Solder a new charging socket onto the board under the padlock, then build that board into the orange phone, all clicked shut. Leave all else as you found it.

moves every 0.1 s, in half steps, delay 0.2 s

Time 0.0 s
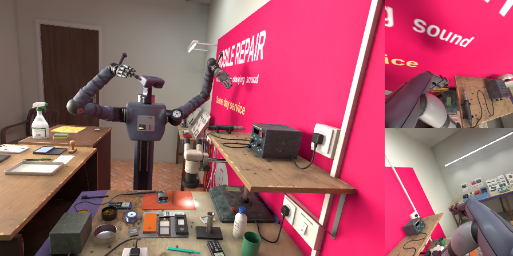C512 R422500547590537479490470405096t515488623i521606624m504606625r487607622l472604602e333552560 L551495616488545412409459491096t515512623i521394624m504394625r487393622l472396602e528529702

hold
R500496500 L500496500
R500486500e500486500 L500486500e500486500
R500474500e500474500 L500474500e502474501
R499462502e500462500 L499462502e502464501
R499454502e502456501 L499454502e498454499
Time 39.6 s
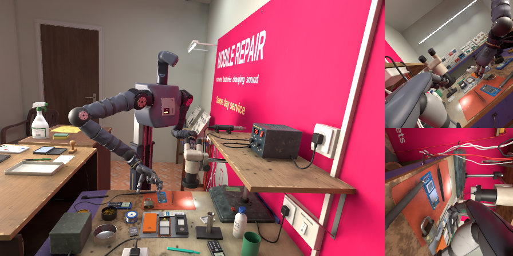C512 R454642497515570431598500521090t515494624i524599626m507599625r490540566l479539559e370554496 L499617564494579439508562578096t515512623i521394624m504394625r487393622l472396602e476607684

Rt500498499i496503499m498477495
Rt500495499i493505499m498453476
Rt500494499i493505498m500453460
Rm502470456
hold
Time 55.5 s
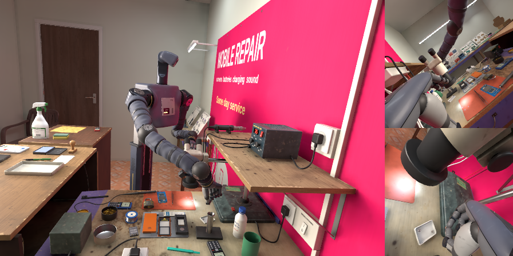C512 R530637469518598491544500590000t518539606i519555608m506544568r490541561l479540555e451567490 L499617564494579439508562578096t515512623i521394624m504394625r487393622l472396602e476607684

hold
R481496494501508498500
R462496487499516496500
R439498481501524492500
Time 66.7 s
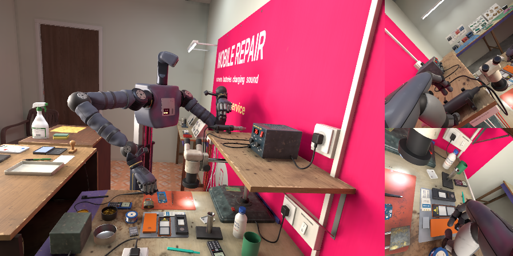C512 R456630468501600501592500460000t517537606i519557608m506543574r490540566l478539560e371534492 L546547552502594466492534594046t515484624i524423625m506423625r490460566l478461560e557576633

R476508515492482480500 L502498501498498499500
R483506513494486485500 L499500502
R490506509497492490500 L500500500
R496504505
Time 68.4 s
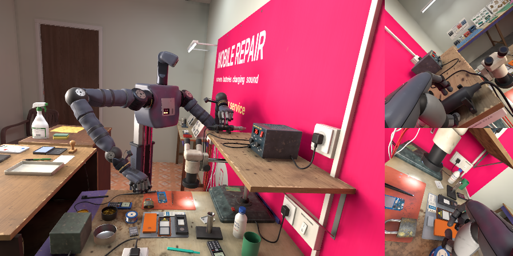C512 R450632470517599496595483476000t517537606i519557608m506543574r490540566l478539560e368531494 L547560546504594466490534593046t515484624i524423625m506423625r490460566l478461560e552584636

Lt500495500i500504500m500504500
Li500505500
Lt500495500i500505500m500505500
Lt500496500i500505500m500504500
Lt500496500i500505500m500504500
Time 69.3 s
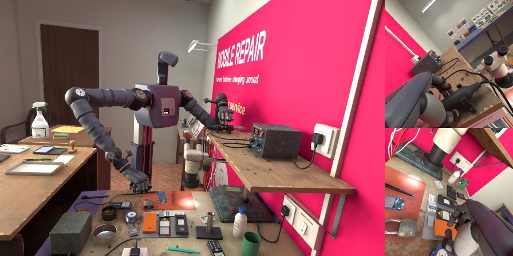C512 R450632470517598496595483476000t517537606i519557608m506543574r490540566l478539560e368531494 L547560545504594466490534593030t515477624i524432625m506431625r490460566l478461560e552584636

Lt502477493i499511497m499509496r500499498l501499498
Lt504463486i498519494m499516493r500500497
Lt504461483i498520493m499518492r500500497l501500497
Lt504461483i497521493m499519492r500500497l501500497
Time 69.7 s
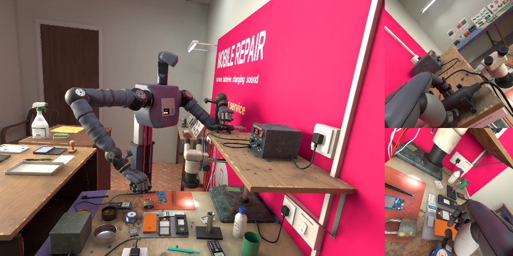C512 R450632470517599496595483476000t517537606i519557608m506543574r490540566l478539560e368531494 L547560546504594466490534593026t515475624i524433625m506433625r490459565l479461559e552584636

Lt504461482r500500497
Lr500500497l500500498
Lt505460482r500500497l500500498
hold
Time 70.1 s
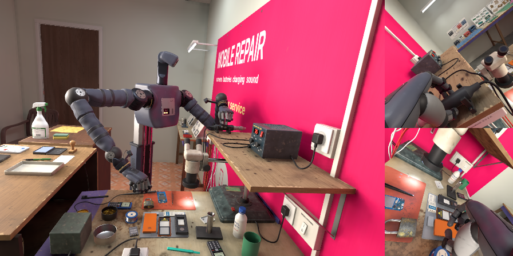C512 R450632471517598496595483476000t517537606i519557608m506543574r490540566l478539560e368531494 L547560546504594466490534593025t515474624i523434625m506434624r490460561l479460555e552584636

L500496500r500499497l500499498
L500478500
L497458501500502500500
L485444501499504504500r500499499l500499498
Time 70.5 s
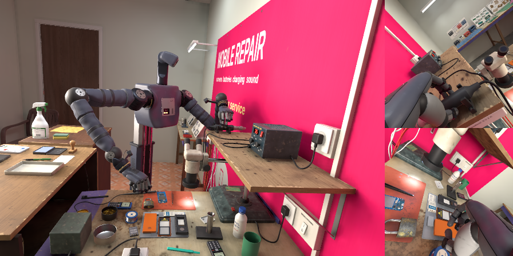C512 R450632471517599496595483476000t517537606i519557608m506543574r490540566l478539560e368531494 L547560545503594466490534593025t516474624i523434625m505434624r490459558l479460553e553583635

L468438500499506510500
L443442500498510518500
L420452498497514527500t504460482r499499499
L409460495494514530500
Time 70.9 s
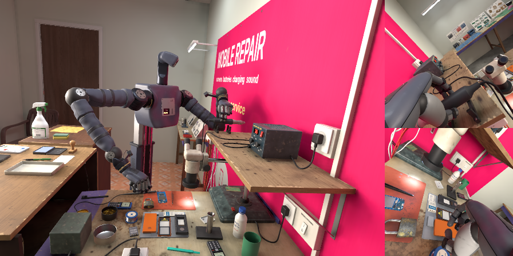C512 R450632471517599496595483476000t517537606i519557608m506543574r490540566l478539560e368531494 L542548545497594465491534593025t516474624i523434625m505434624r490458557l478459551e555576627

L405464489492512531500e489494465
L404474484492508529500e498490480
L403484480490504528500e496496486
L403498476487500527500e495506496
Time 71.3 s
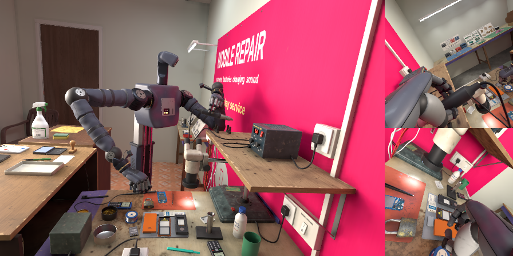C512 R450632470517599496595483476000t517537606i519557608m506543574r490540566l478539560e368531494 L521539543474589462492537593025t515474624i523434625m505434624r490458556l478459551e553574619

L404514472485494526500e494514504
L410534472481490525500e484532509
L415550476479488525500e468556514
L424566483477488524500e456572530
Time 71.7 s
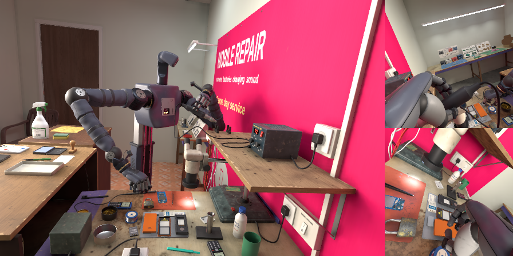C512 R450632470517599496595483476000t517537606i519557608m506543574r490540566l478539560e368531494 L500540537458578453483544588025t515474624i523434625m505434624r490458556l478459551e551577619

L434578490477490524500e433596549
L446590503478490526500e410612579
R499498502 L460598512480492527500e398606609
L480602523482496530500m500517493r500499500e408580634
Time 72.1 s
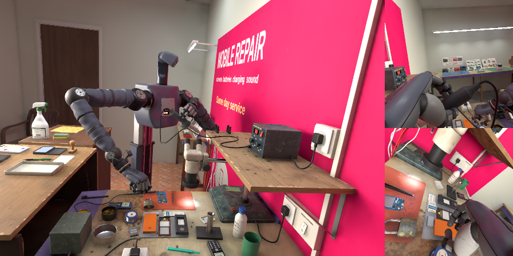C512 R450632470517599496595483476000t517537606i519557608m506543574r490540566l478539560e368531494 L484555533450560438467552578024t515474624i523434625m505434624r490458556l478459551e537597629

L496604530485500533500e429548641
L511598537488502534500e456516631
L524590542493504533500
L534582543495506534500
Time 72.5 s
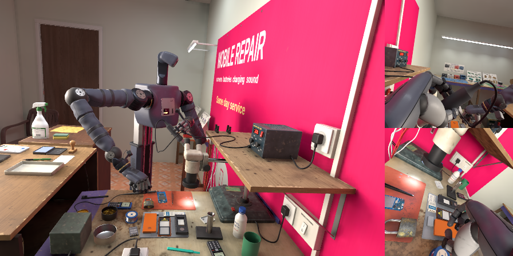C512 R450632471517598496595483476000t517537606i519557608m506543574r490540566l478539560e368531494 L480576538440540431453552571024t515474624i523435625m506434624r490457556l478459551e521609658

L543576542496508537500
L551568543499510535500
L555562544501510534500
L561556544501510534500
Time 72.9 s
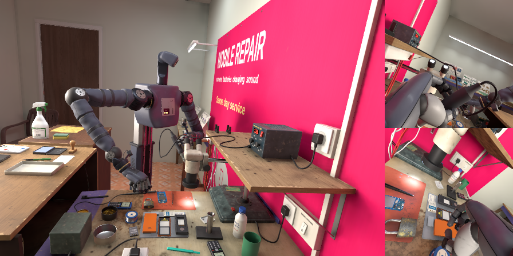C512 R450632471517598496595483476000t517537606i519557608m506543574r490540566l478539560e368531494 L487593547428520433444540572024t515474624i523435625m506434624r490457556l478459551e527601675

L562554542501510534500
L557552532503510535500
L542548512504510531500
L505532468504506520500
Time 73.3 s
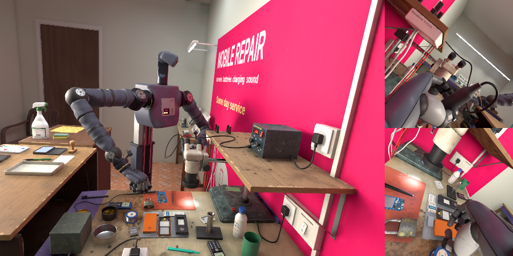C512 R450632471517599496595483476000t517537606i519557608m506543574r490540566l478539560e368531494 L500605557421501439441525577024t515474624i523435625m506434624r490457556l478459551e539591678

L464516426501502509500
L444506409
L442504409
L443504411
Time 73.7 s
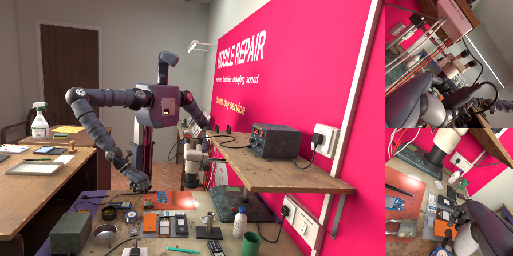C512 R451632471517599496595483476000t517537606i519557608m506543574r490540566l478539560e368531494 L498611548419491442441515579024t515474624i523435625m506434624r490457556l478459551e537598665

L443504411
L443506411
L443504411
L445504414
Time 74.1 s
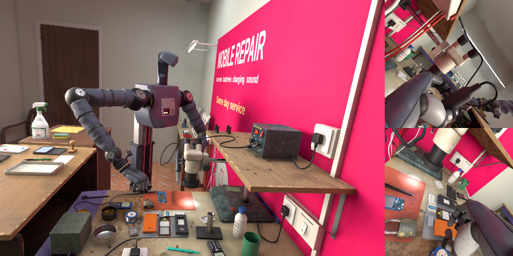C512 R450632471517599496595483476000t517537606i519557608m506543574r490540566l478539560e368531494 L486612528419491442441515579024t515474624i523435625m506434624r490457556l478459551e528606647

L448504421
L461504440
L474502459
L488500479
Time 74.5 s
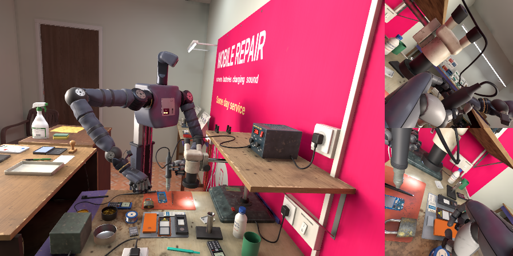C512 R450632470517599496595483476000t517537606i519557608m506543574r490540566l478539560e368531494 L475614510419491442441516579024t515474624i523435625m506434624r490457556l478459551e518608630

hold
hold
hold
hold
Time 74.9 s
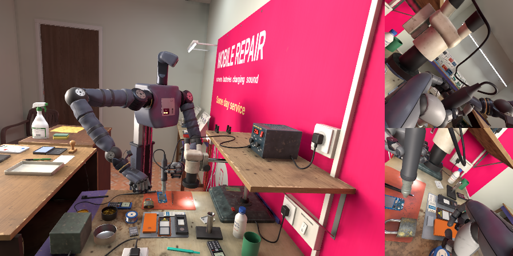C512 R450632470517599496595483476000t517537606i519557608m506543574r490540566l478539560e368531494 L472614506419492441441515579024t515474624i523435625m506434624r490457556l478459551e516608628

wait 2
Lt506460481
hold
L500508500
L498522499
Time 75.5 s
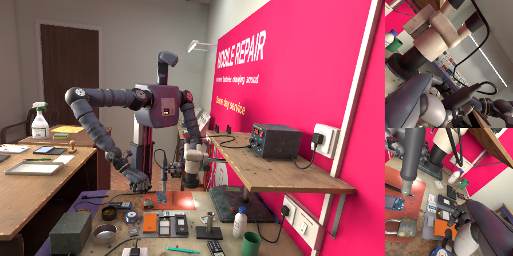C512 R450632471517599496595483476000t517537606i519557608m506543574r490540566l478539560e368531494 L472614506419492441441515579024t515474624i523435625m506434624r490457556l478459551e516608628

L496530499
L494530498
L496524499
hold
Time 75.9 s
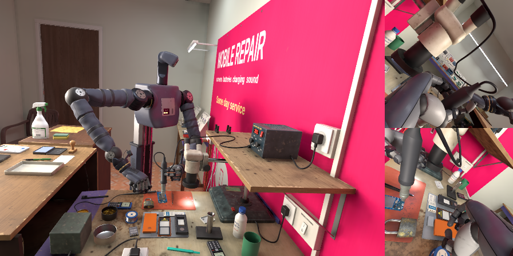C512 R450632471517599496595483476000t517537606i519557608m506543574r490540566l478539560e368531494 L472620506419492441441516579024t515474624i523434625m506434624r490457556l478459551e515608626

hold
hold
hold
hold
hold
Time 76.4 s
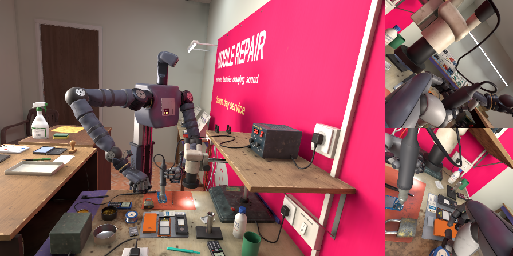C512 R450632471517599496595483476000t517537606i519557608m506543574r490540566l478539560e368531494 L472621506419492441441515579024t515474624i523434625m506434624r490457556l478459551e515608625

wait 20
Lt506460481m499517494
hold
hold
hold
hold
hold
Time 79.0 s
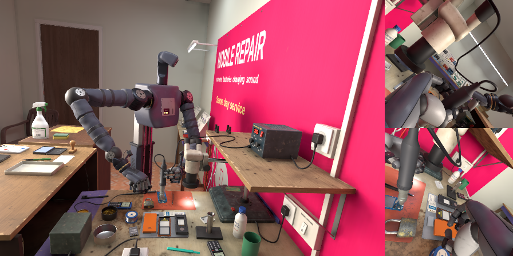C512 R450632471517599496595483476000t517537606i519557608m506543574r490540566l478539560e368531494 L472621506419492441441515579024t516474624i523434625m505434625r490457556l478459551e515608625

hold
hold
L504500499
L507498498
L507498498
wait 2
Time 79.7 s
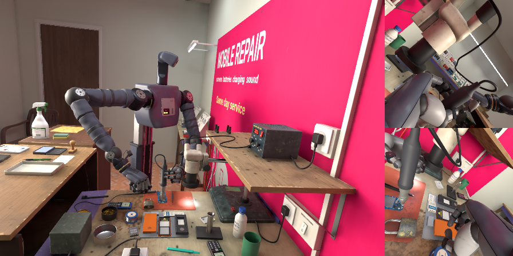C512 R450632471517599496595483476000t517537606i519557608m506543574r490540566l478539560e368531494 L473621505419492441441515579024t516474624i523434625m505434625r490457556l478459551e515608625

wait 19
Lt504460481
hold
hold
hold
hold
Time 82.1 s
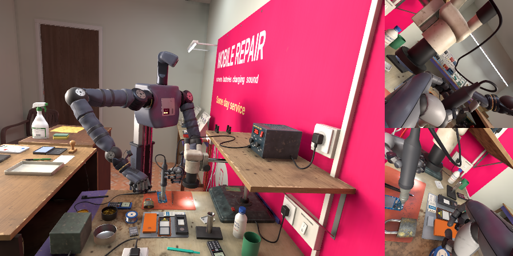C512 R450632471517599496595483476000t517537606i519557608m506543574r490540566l478539560e368531494 L473621505419492441441515579024t515473624i523434625m505434625r490457556l478459551e515608625

hold
hold
hold
hold
hold
hold
hold
hold
hold
hold
hold
hold
hold
hold
hold
hold
hold
hold
hold
hold
hold
hold
hold
hold
hold
hold
hold
Lt506460482m500517493
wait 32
Lm499518492
hold
hold
hold
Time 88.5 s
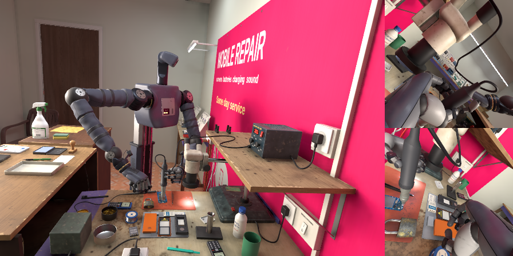C512 R450632471517599496595483476000t517537606i519557608m506543574r490540566l478539560e368531494 L473621505419492441441515579024t515474624i523434625m506434625r490457556l478459551e515608625

hold
hold
hold
hold
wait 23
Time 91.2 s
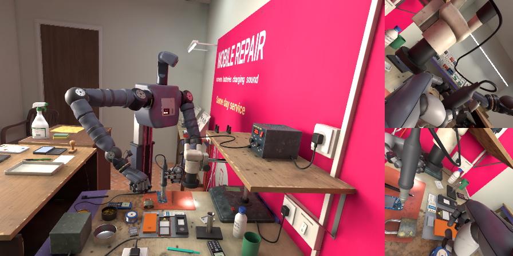C512 R450632471517599496595483476000t517537606i519557608m506543574r490540566l478539560e368531494 L473621505419492441441515579024t515474624i523434625m505434625r490457556l478459551e515608625

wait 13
Lt504460482m500517493
hold
hold
hold
hold
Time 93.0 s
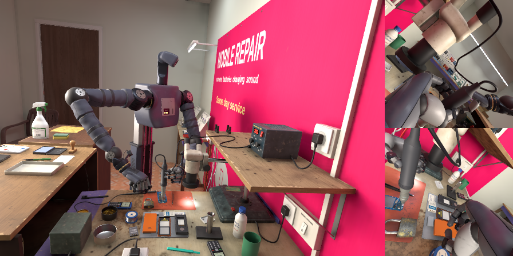C512 R450632471517599496595483476000t517537606i519557608m506543574r490540566l478539560e368531494 L473621505419492441441515579024t515474624i523434625m506434625r490457556l478459551e515608625

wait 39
Lt506460482
hold
hold
hold
L501476509
L506456521
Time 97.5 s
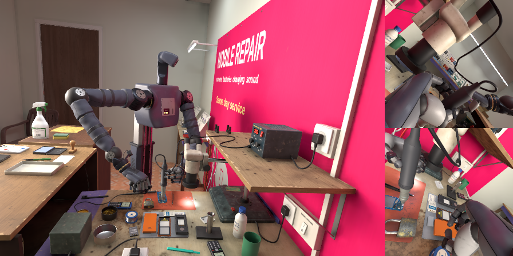C512 R450632471517599496595483476000t517537606i519557608m506543574r490540566l478539560e368531494 L473621505419492441441515579024t515474624i523434625m506434625r490457556l478459551e515608625

L524460548
L543474574
L555484588
L556490591
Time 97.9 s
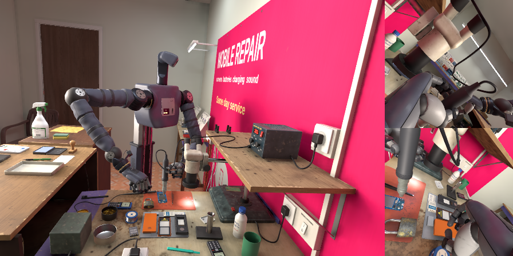C512 R450632470517598496595483476000t517537606i519557608m506543574r490540566l478539560e368531494 L476614512420492441441515579024t515474624i523434625m506434625r490457556l478459551e521608637

L556494591
L556494591
L556494591
L556494591
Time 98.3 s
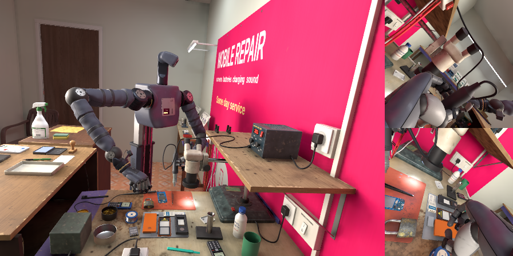C512 R450632471517598496595483476000t517537606i519557608m506543574r490540566l478539560e368531494 L488612532420492441440515579024t515474624i523434625m506434625r490457556l478459551e532603656

L558492591
L557492589500502500500
L550486576503500492500
L541480560506498483500
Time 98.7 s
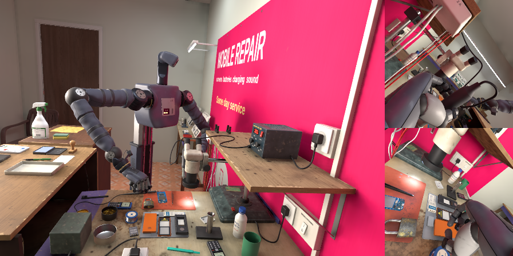C512 R450632471517598496595483476000t517537606i519557608m506543574r490540566l478539560e368531494 L501611552420492441441515579024t515474624i523434625m506434625r490457556l478459551e540592674

L530474537508496475500
L520470517512494470500
L517468506513494468500
L518470504515496467500
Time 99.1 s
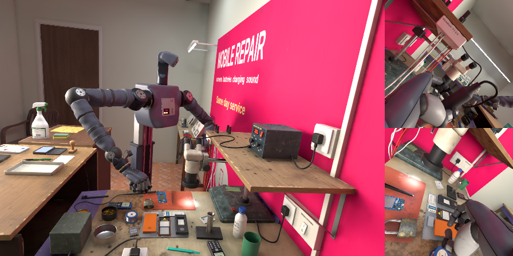C512 R450632471517598496595483476000t517537606i519557608m506543574r490540566l478539560e368531494 L509607563421507439441519578024t515474624i523434625m506434625r490457556l478459551e544582685

L521468505515496467500
L523466506515496467500
L528460505513496467500
L532454506513498467500
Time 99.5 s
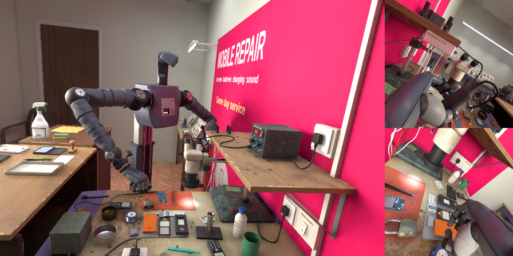C512 R450632471517599496595483476000t517537606i519557608m506543574r490540566l478539560e368531494 L513601564428533439444524579024t516474624i523434625m506434625r490457556l478459551e547574689

L537448508513498467500
L542442508513498467500
L544436508512500466500
L545428509512500466500
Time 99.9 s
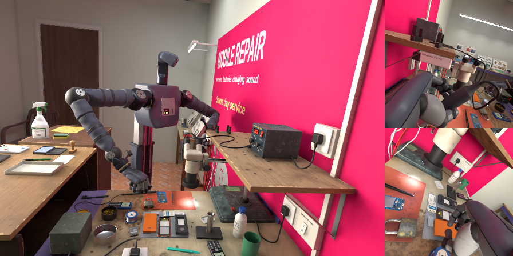C512 R450632471517599496595483476000t517537606i519557608m506543574r490540566l478539560e368531494 L521592566441556442449530581024t516474624i523434625m506434625r490457556l478459551e554559691

L549422506510500465500
L548418501510502465500
L549416493510502465500
L547416486508504465500t504460482
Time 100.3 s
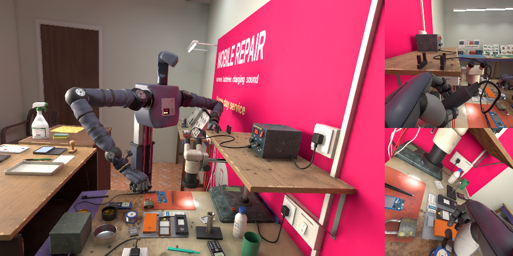C512 R450632471517598496595483476000t517537606i519557608m506543574r490540566l478539560e368531494 L532577568458574447457535583024t516474624i523434625m506434625r490457556l478459551e558541692

L540422476510506465500e518450466
L535428465510506463500e524450453
L527436452510506465500
L518446441512508466500
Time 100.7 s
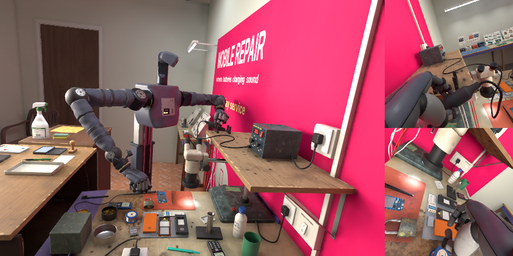C512 R450632471517599496595483476000t517537606i519557608m506543574r490540566l478539560e368531494 L542560564478586455470538587024t516474624i523434625m506434625r490457556l478459551e562530685

L511460430513510468500
L503476427512510472500
L501502448506506481500
L499524472504502489500
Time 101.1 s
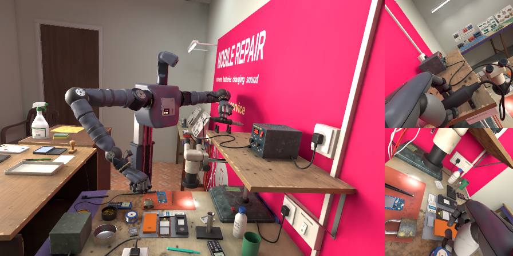C512 R450632471517599496595483476000t517537606i519557608m506543574r490540566l478539560e368531494 L547551551497593464485535592024t516474624i523434625m506434625r490457556l478459551e567522666

L500532494
L501530503
L501530503498500499500
L498528499t502469488i499515495m500513495e501510503
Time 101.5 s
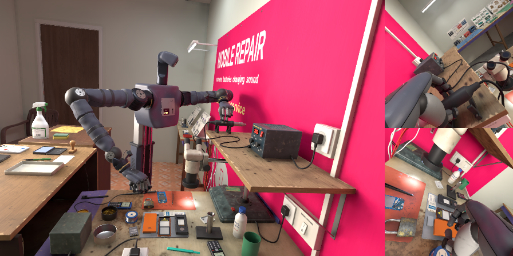C512 R450632470517599496595483476000t517537606i519557608m506543574r490540566l478539560e368531494 L547555545503594467489533594024t516474624i523434625m506434625r490457556l478459551e569524661

L498516499t500489498i500505499m500505499
Lt500501500i500499500m500499500
L499500502t500502500i499498500m500498500
Lt501502500i499496500m500497500
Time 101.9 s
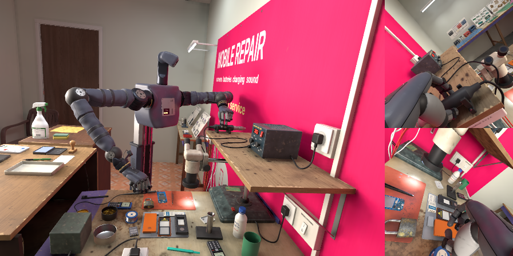C512 R450632470517599496595483476000t517537606i519557608m506543574r490540566l478539560e368531494 L547560545504594466490534593026t515475624i524434625m506434625r490457556l478459551e569525661

Lt500503500i500496500m500496500
Lt500509500i500489500m500489500r500502503l500500503
Lt500507500i500492500r500501503l500501503
Li500495500m500495500r500502507l501502506
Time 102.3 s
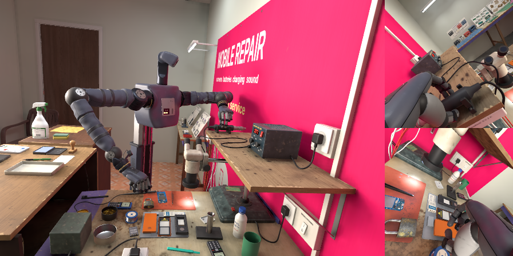C512 R450632471517599496595483476000t517537606i519557608m506543574r490540566l478539560e368531494 L547560546504594466490534593034t515478624i523429625m506429625r490457556l478459551e569525661

Lt500501500r500500504l500501504
Lr500500504l500500503
Lr500500502l500500502
Lt500499500r500500502
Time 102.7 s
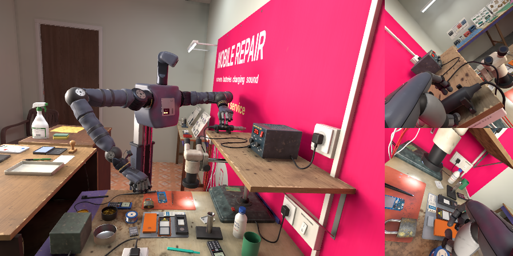C512 R450632471517598496595483476000t517537606i519557608m506543574r490540566l478539560e368531494 L547560546504594466490534593047t515484624i523423625m506422625r490459563l478460557e569525661

hold
Lr500501501l501500501
L499498502r500501501
R507496498503504505500 L501486504l501500501
R513492498504510512500 L501470511r500500501
R518490498507518517500 L499458515
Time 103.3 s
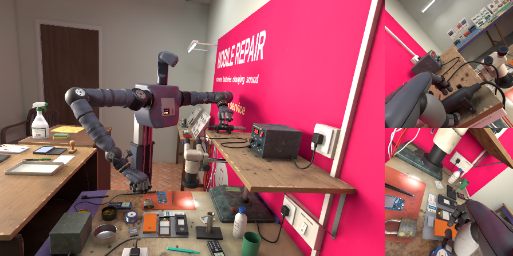C512 R450632470516599496595483475000t517537606i519557608m506543574r490540566l478539560e368531494 L547560546504594466490534593046t515484625i523423625m506422625r490460565l479461559e569524662

R518488498506524521500 L498452518
R515492501504530518500 L497446520
R509498503501534515500 L499444521
R508504509498534512500 L499452516
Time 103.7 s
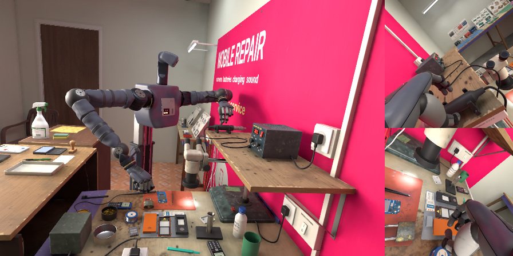C512 R454630470503600499592497461000t517537606i519557608m506543574r490540566l478539560e369533493 L547551549504594466490534593046t515484625i523423625m506422625r490459566l479461559e567520665

R508510515497534509500 L500468513
R510518520495536509500 L500484506
R513524525494536506500 Le497492501
R516528533494536506500e548534472 L501500498
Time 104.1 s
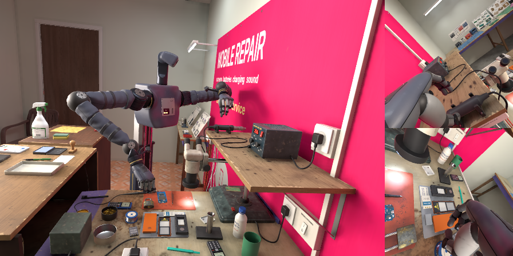C512 R455632473494600499579504438000t517537606i519557608m506543574r490540566l478539560e373537491 L546542552504594466490534593046t515484625i523423625m506422625r490459566l479461559e566518668

R521534539494536506500
R530536542492536506500
R530542548493536508500
R531542551493536508500
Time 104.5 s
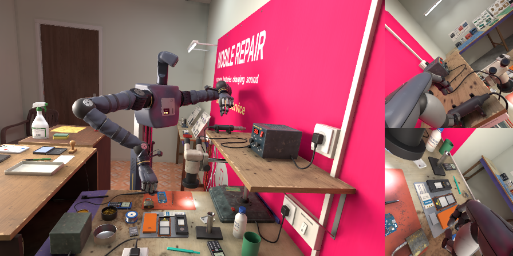C512 R459638480489599496559503419000t517537606i519557608m506543574r490540566l478539560e386546485 L546541552504594466490534593046t515484625i523423625m506422625r490459566l479461559e566517668

R527544551495536509500
R520542547495534509500
R515538543494532506500
R508530532495524503500
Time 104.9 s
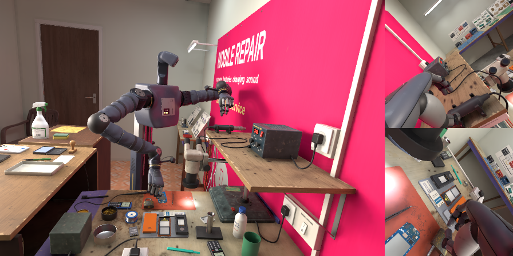C512 R465647491483598496535502406000t517537606i519557608m506543574r490540566l478539560e404562483 L546542552504594466490534593046t515484625i523423625m506422625r490459566l479461559e566517668

R503520522497516501500
R501508511499510502500
R501502504
hold
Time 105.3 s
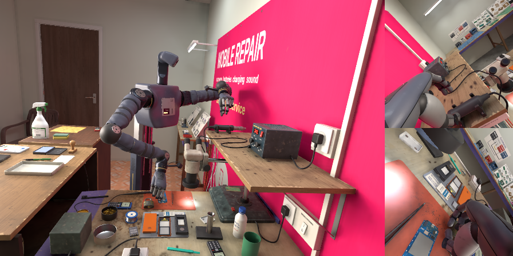C512 R466653497480598496519500402000t517537606i519557608m506543574r490540566l478539560e411569485 L546542552504594466490534593046t515484625i523423625m506422625r490459566l479461559e566517668

hold
R515506501500496500500
R528514505500492500500
R528520505500492500500e527510503
